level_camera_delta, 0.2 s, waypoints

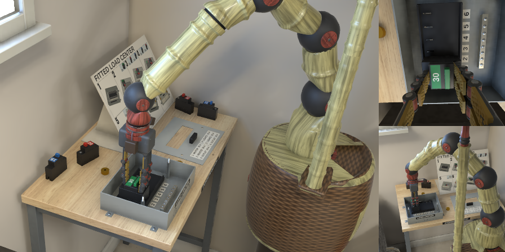R -75 890 1091, -1 100 0, 95 1 -33, 43. Camera 975, 5 53 84, 100 -10 0

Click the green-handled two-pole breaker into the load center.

R501499500500500500491
